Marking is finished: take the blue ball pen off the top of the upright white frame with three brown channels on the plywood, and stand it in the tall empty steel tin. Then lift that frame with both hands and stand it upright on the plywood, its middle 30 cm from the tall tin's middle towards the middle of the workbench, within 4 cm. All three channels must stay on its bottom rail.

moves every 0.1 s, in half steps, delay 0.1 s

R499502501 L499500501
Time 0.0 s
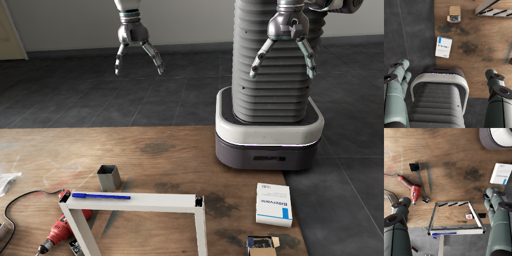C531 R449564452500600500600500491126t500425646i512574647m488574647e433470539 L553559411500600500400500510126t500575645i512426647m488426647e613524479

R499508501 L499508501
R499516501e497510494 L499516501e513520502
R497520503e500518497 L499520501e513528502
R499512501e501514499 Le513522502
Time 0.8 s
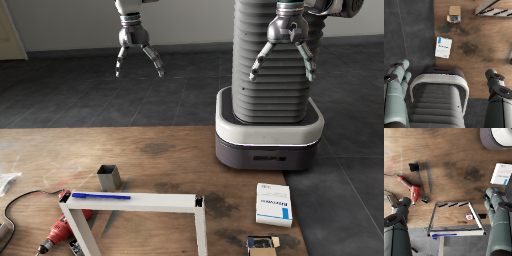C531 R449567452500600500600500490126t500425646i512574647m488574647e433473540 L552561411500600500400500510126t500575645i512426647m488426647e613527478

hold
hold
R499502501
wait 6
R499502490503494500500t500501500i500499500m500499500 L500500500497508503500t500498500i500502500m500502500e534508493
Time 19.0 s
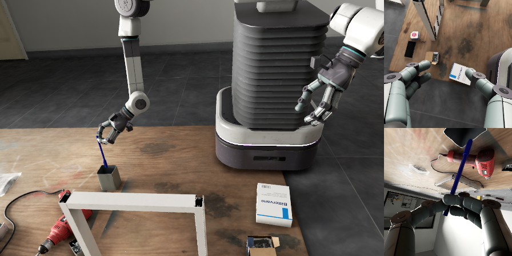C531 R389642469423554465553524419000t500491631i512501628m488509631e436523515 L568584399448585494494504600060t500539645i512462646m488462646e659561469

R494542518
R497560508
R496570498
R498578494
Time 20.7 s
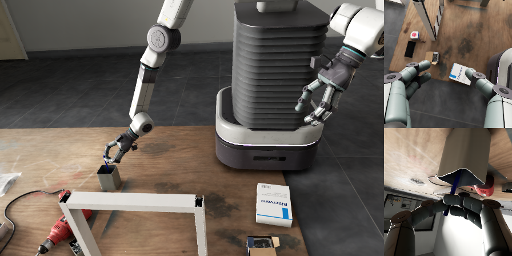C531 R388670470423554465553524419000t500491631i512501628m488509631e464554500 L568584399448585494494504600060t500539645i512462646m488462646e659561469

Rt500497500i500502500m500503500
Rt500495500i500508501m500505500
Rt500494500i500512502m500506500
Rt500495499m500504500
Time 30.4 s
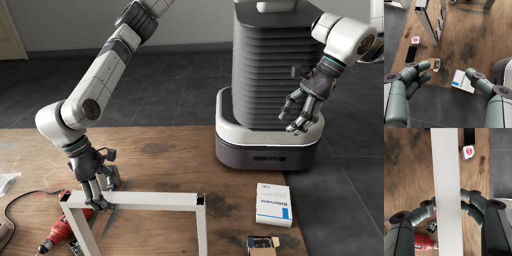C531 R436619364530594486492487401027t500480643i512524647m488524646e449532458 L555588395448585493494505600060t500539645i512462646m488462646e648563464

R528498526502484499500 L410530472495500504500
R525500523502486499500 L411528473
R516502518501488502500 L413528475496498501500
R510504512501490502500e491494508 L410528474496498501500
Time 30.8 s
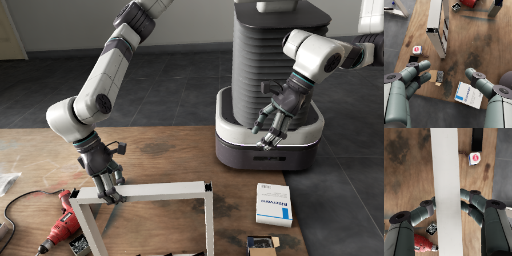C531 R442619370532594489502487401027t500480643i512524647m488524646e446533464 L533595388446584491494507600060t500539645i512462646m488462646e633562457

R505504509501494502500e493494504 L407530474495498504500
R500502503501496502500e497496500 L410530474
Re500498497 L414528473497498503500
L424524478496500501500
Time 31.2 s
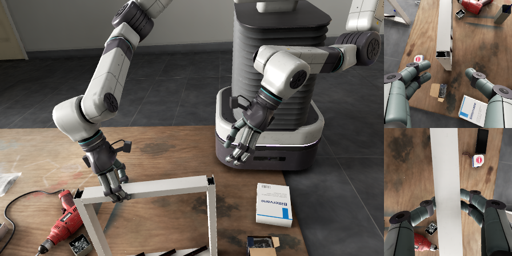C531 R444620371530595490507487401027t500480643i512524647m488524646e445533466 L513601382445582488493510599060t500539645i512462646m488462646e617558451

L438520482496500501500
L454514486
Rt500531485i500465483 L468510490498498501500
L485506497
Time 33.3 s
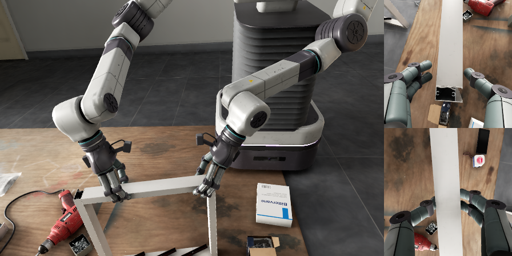C531 R443620372530595491508488401027t500479643i512524647m488524646e445532466 L494621375444582485491512599055t500537645i512465646m488465646e597545440

hold
Lt500495500i500505500m500505500
Lt500495500i500505500m500505500
Lt500499500i500505500m500505500
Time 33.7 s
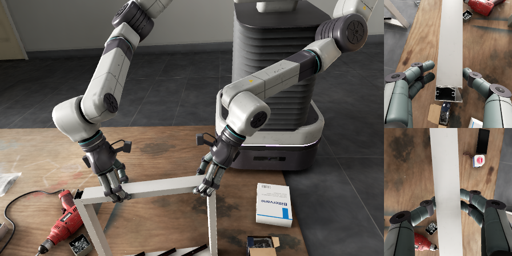C531 R444620372530595491508488401027t500479643i512524647m488524646e445532465 L494621375444582485491512599046t500532646i512469647m488469647e597545440

Lt500501500i500505500m500505500
R500500500498500501500 Li500505500m500505500
Li500505500m500505500
R498500501500500500500t500530487i500464482m500465482 Li500505500m500505500
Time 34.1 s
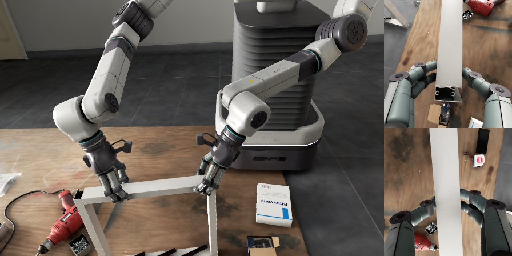C531 R444620372530595490508488401027t500479643i512524647m488524646e445532466 L494621375444582485491512599040t500532646i512475647m488476646e597545440

R497500500 Li500499500m500505500
Li500499500m500505500
Lt500491498i500507498m500505498
Lt500475492i500519494m500517494
Lt500462483i500529488m500528487
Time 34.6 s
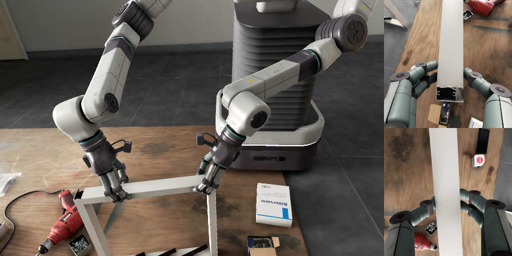C531 R444620372530595491508488401027t500479643i512524647m488523646e445532466 L494621375444582485491512599038t500532646i512476647m488479647e597545440

Lt500460480i500532486m500531485
Lt500462481i500533485m500533484
Lt500467484i500534484
hold
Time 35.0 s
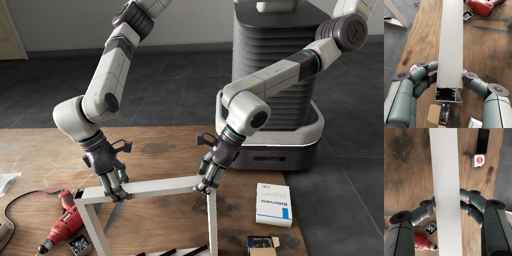C531 R444620372530595491508488401027t500479643i512524647m488523646e445532466 L494620375444581485491511599027t500523642i512478646m488480646e597545440

hold
R499494498 L498496501
R497484500 L498488501
R497472500 L498476501
R498466501 L500468503
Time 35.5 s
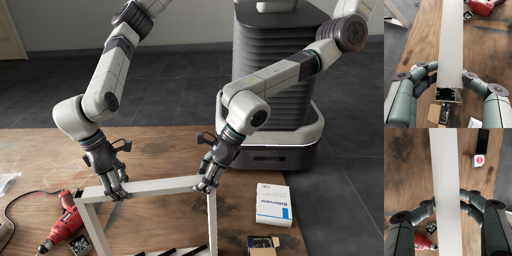C531 R444619372530595491508488401027t500479643i512524647m488523646e444532466 L494619375444582485490511599027t500523642i512478646m488480646e598545440

R498460510500502500500 L500460506498504501500
R498458520500506500500 L501460510500506500500
R500462537500510500500 L500464521499512498500
R500472552500514500500 L502472530499516498500
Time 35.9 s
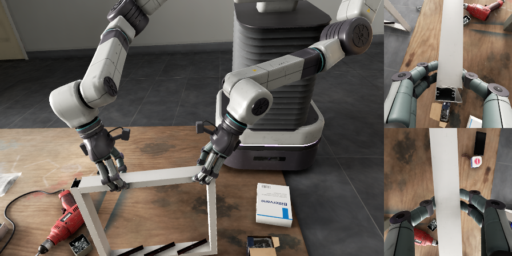C531 R444611373530595490506488401027t500479643i512524646m488523646e440529471 L494611376443581486492512599027t500523642i512478646m488480646e602547440

R502484570502516499500 L502484540500518500500
R502494577500518497500e460448571 L502494546500518500500e536514499
R503500584499518498500 L502500548500520500500
R503500581500518500500 L500502550499520498500
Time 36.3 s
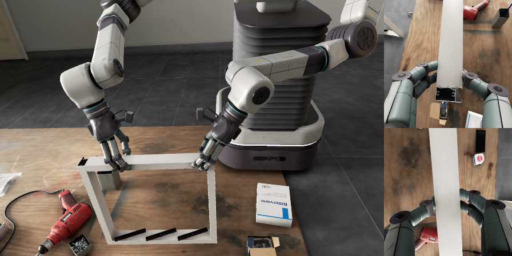C531 R444606387528595486494488401027t500479643i512524646m488523646e432520487 L495607384442581492503512599027t500523642i512478646m488480646e607550441

R505500583502518499500 L502502551500518497500
R503500581502516499500 L500500552500518500500
R503500581500516500500 L499500554500518500500
R506502581500514500500 L499504554502516499500
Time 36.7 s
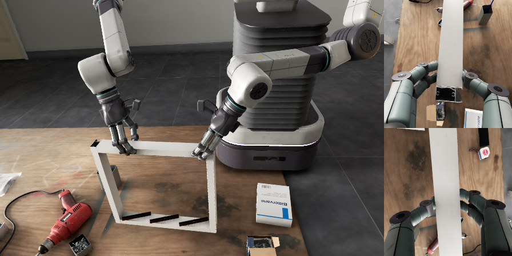C531 R445606405526595483481487403027t500479643i512523646m488523646e424502498 L495607395441581500516512598027t500523642i512478646m488480646e610552443

R505500580502514499500 L498502557500516500500
R504500578502514499500 L497500558499514498500
R502500580500512500500 L497500561499514498500e526512509
R501500578500512500500 L497500561500512500500e528512508
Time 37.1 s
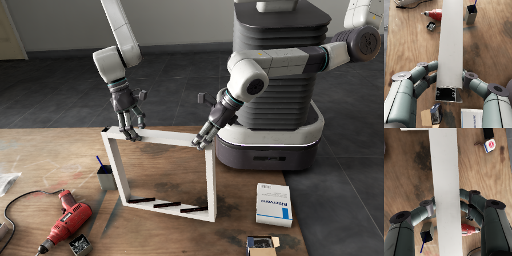C531 R447607422524595480471488405027t500479643i512523646m488523646e421476492 L495607408442581506527512596027t500523642i512478646m488480646e613555447

R503500581500510497500 L496502564500512500500
R504500578500510497500 L498502565500512500500
R507500576500508500500 L498500562500510500500t500468485m500533483
R507502573500508500500 L501502562499508498500
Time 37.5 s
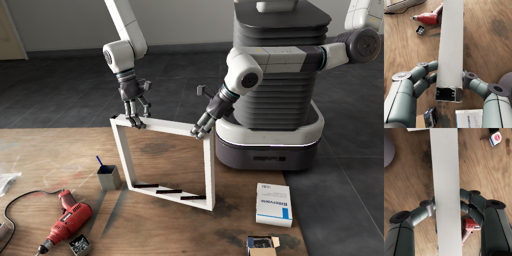C531 R448606440523595478463488408027t500479643i512524646m488523646e422466494 L495607421442581511535512593027t500523642i512478646m488480646e616557450

R506502571499506498500 L499502561499508498500
R504504573500506500500e511490559 L498502565500508500500
R504506573500506500500 L498504565500506500500
R504510573 L499510567
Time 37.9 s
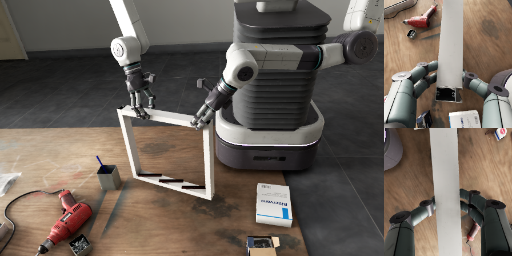C531 R449606456521595477459487410027t500479643i512524646m488523646e424466508 L495607435443581514540512591027t500523642i512478646m488480646e618559455

R505522561499504498500 L498520557500504500500e523510517
R503538547 L498536544500504500500
R503546529 L498544525
R503544513502500499500 L499544514
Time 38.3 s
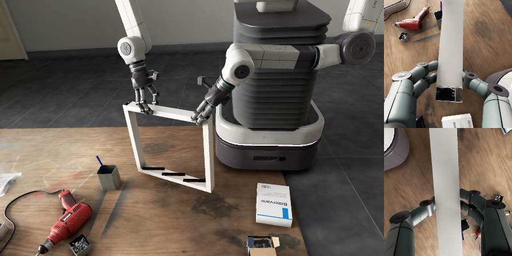C531 R450609468521595476456487411027t500479643i512524646m488523646e426470521 L496610446444581515542512590027t500523642i512478646m488480646e619561460

R501538504i500464481m500465481 L497538505
R501532502 L497530503
R502526499 L496522501
R500518500501500502500 L496516501
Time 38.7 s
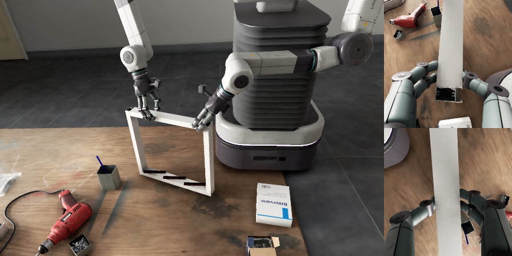C531 R450618471521595477456488411027t500479643i512523646m488523646e426478521 L496619448444581516542512590027t500523642i512478646m488480646e619562462

R500512500503500500500 L496508501
R501508502
hold
hold
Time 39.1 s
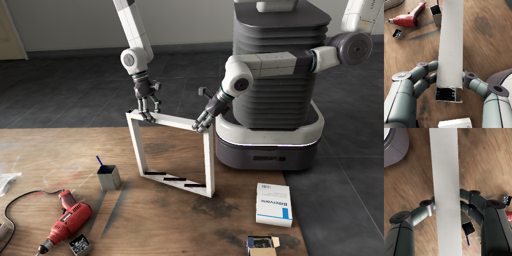C531 R450620471521595478456489411027t500479643i512523646m488523646e426479520 L496620448444581516542512590027t500523642i512478646m488480646e618562462

R500506500500500500500t500529488i500467484m500467484 Lt500470487i500533484m500532484
R502508499t500515496i500482494m500483494 Lt500485495i500517494m500517494
Rt500499500i500499500m500500501 Lt500501500i500500501m500500501
Ri500501500m500501500 Li500499500m500499500
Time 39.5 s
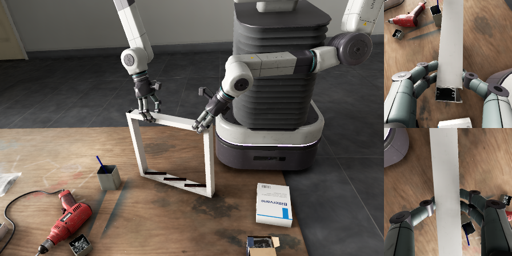C531 R451620471521595477456489411028t500479643i512524647m488524646e426479520 L496620448444581516542512590027t500523642i512478647m488479647e618562462

Rt500498500i500501499m500501499 Lt500502501i500499500m500499500
Rt500498500i500501499m500501499 Lt500502500i500499499m500499499
Rt500497501i500502500m500502500 Lt500504500i500498499m500498499
Rt500488502i500509500m500509500 Lt500513502i500488499m500487499
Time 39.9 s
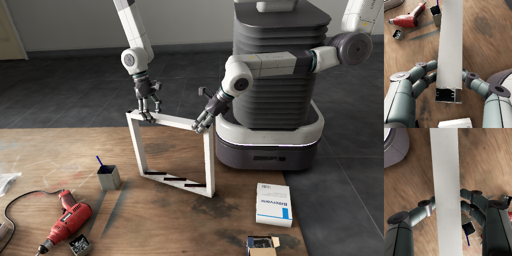C531 R451620471522595478456489411033t500476643i512527646m488526646e426479520 L496620449444581516542512590032t500525642i512475647m488477647e618562462

Rt500479502i500514500m500514500 Lt500523503i500481499m500480499
Rt500472501i500517500m500517500 Lt500529502i500481500m500480500
Rt500485500i500512500 Lt500515501i500488500m500488500
Rt500496500 Lt500502500i500495500
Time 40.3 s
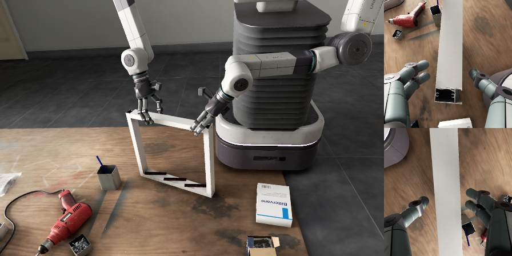C531 R451620471521595478456489411064t500458645i512539647m488538646e426480520 L496621449444581516542512590068t500545645i512460646m488460646e618562462

Lt500494500
hold
hold
hold
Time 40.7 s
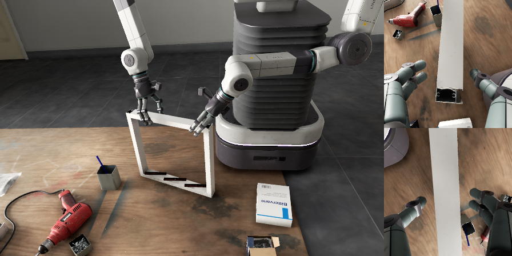C531 R451620471521595478456489411075t500453645i512545647m488545646e426480520 L496621448444581516542512590074t500547645i512455646m488456646e618562462

hold
R500498503497500500500t500494500i500506500m500506500 L500496503t500506500i500494500m500494500
R500488503t500492500i500508500m500508500 L501486504t500508500i500492500m500491500
R500476503t500493500 L501472504
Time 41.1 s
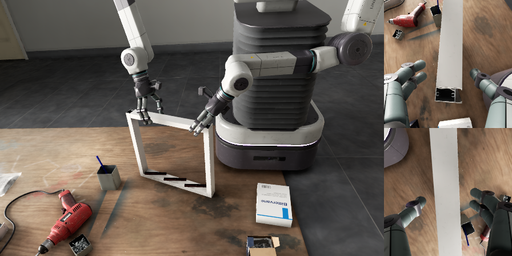C531 R451620471521595477456488411076t500453645i512546647m488546646e426479521 L496620449444581516542512590076t500547645i512454646m488455647e618562462

R500464503 L501460504m500496500
R495452507 L504450502
R492444509 L509442498
R491446511 L510444497
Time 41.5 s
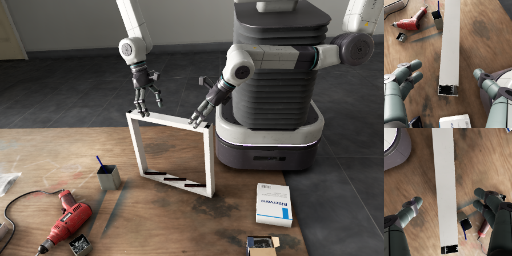C531 R450609472521595477456488411089t500446646i512552647m488552646e427470521 L497610449444581516542512590089t500554645i512447646m488447647e620562462

R491452511 L512450498e528500487
R492464509 L509462498
R495476507 L506474498
R495490504 L502488499
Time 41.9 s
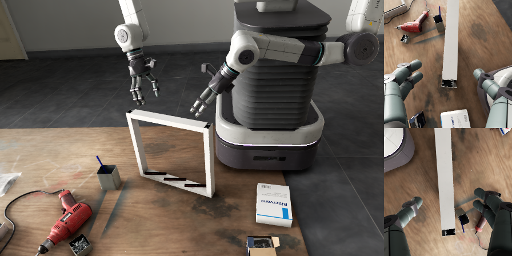C531 R449599473521595477456488411090t500446646i512553647m488552646e429458522 L499599448444581516542512590090t500554645i512447646m488447647e622562460

hold
L498502501
hold
hold
hold
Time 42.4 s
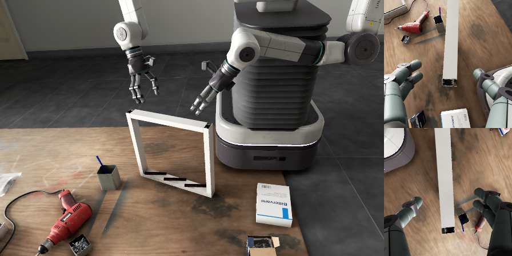C531 R448598473521595477456488411090t500446646i512553647m488552646e430456521 L500598448444581516542512590090t500554645i512447646m488447647e623562460

R498504504
R500506506
hold
hold
hold
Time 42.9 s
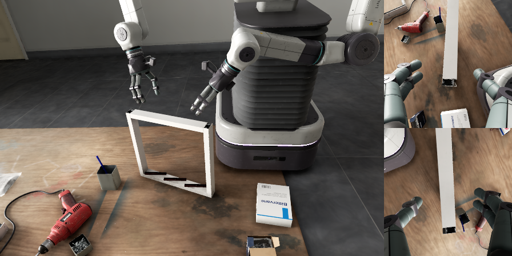C531 R448598474521595477456488411090t500446646i512553647m488552646e430456522 L500598448444581516542512590090t500554645i512447646m488447647e623562460

hold
hold
hold
hold
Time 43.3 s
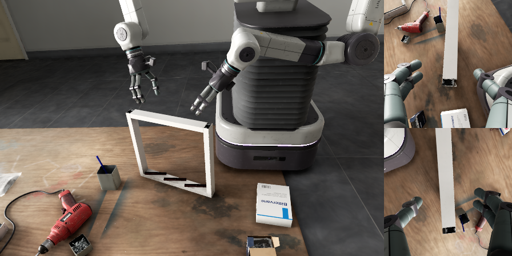C531 R448598474521595477456488411090t500446646i512553647m488552646e430456522 L500598448444581516542512590090t500554645i512447646m488447647e623562460

hold
hold
hold
hold
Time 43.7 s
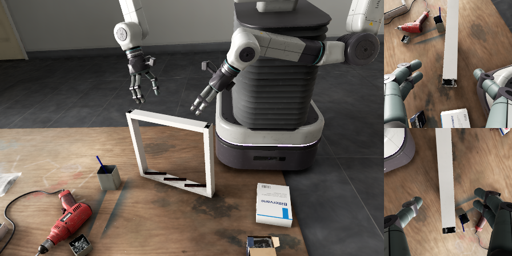C531 R448598474521595477456488411090t500446646i512553647m488552646e430456522 L500598448444581516542512590090t500554645i512447646m488447647e623562460

done
